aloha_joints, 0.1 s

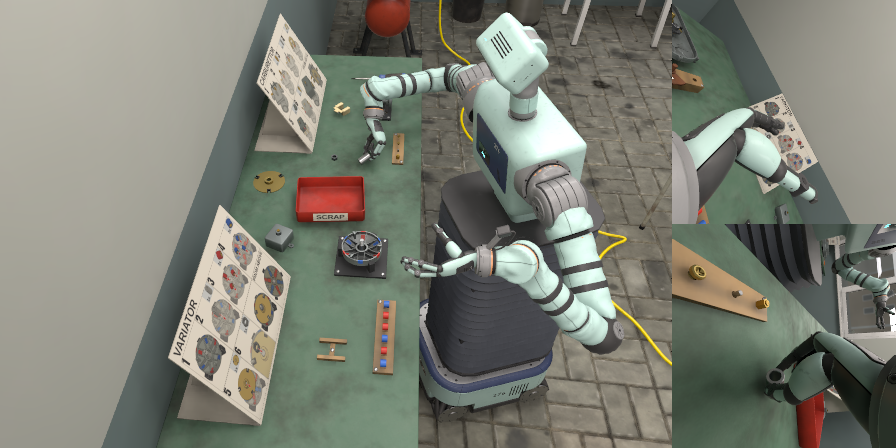R joints -14 58 17 121 127 -88 -77, 327 -342 28, 47 13 -87, -25 97 1, 12, tips 13 20 105, 13 51 105, 6 37 60. L joints -2 53 40 143 81 -57 136, 408 315 347, 57 -81 15, -81 -53 26, 81, tips 13 10 103, 18 -89 104, 3 -89 105. Torso joints 239. Base. Camera 749 1086 1290, -14 -67 -73, -97 24 -3
[-0.038, 0.925, 0.698, 2.490, 1.409, -0.989, 2.376, 1.00, 0.013, 0.010, 0.103, 0.018, -0.089, 0.104, 0.003, -0.089, 0.105, -0.250, 1.008, 0.299, 2.113, 2.216, -1.539, -1.342, 0.14, 0.013, 0.020, 0.105, 0.013, 0.051, 0.105, 0.006, 0.037, 0.060, 0.239, 0.000, 0.000, 0.000]

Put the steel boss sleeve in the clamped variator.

[-0.038, 0.925, 0.698, 2.490, 1.409, -0.988, 2.376, 1.00, 0.013, 0.010, 0.103, 0.018, -0.089, 0.104, 0.003, -0.089, 0.105, -0.253, 1.087, 0.355, 2.137, 2.303, -1.525, -1.257, 0.00, 0.014, 0.035, 0.101, 0.016, 0.037, 0.100, 0.006, 0.037, 0.058, 0.240, 0.000, 0.000, 0.000]
